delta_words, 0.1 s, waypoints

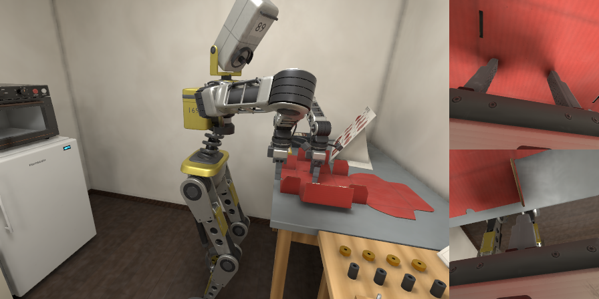R 206 352 729, 0 100 0, -26 0 -97, 0. L 394 400 846, 0 100 0, -26 0 -97, 84. Base. Camera 418, 1 32 95, 100 -2 0

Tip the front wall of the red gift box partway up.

R right 2 down 14 near 4 tipaway 0 open 1 L down 18 tipaway 0 B500500500
